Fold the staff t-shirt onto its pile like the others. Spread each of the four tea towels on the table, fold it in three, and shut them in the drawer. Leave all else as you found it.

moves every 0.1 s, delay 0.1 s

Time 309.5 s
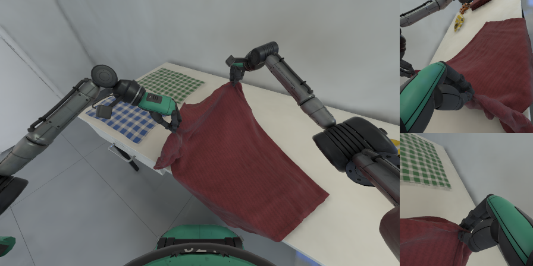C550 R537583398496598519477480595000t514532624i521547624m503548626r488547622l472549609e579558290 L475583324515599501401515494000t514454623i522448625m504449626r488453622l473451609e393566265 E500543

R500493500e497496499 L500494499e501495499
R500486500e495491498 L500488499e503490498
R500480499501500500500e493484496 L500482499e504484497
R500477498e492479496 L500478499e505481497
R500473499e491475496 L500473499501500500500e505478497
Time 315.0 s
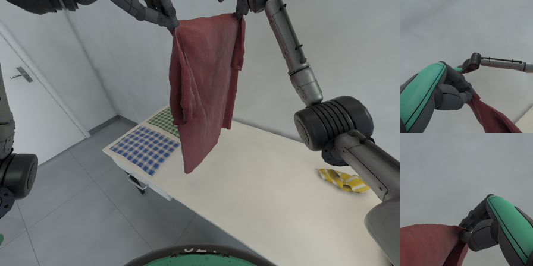C543 R534502415501562578501422562000t514534623i521547625m503547626r488547622l472549609e565543302 L484502328562566543446575462000t514453623i523449625m504449626r488453622l473451609e398559281 E500543

L500499499
R500499499 L500499499
hold
hold
L500499499
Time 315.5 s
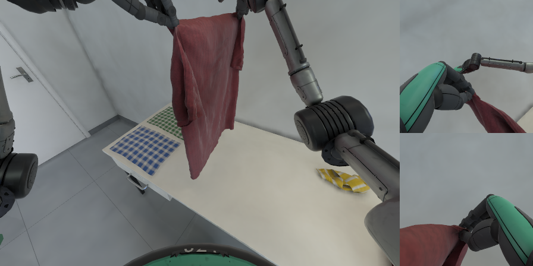C543 R534502415501562578501422562000t514534623i521547625m503547626r488547622l472549609e565543302 L484502328562566543446575462000t514453623i523449625m504449626r488453622l473451609e398559281 E500543

hold
hold
hold
E500492
E500474
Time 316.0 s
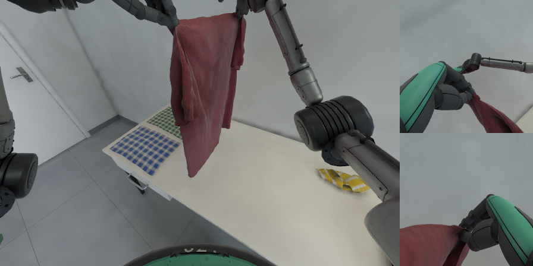C543 R534502415501562578501422562000t514534623i521547625m503547626r488547622l472549609e565543302 L484502328562566543446575462000t514453623i523449625m504449626r488453622l473451609e398559281 E500543

E500455
E500451
E500464
hold
hold
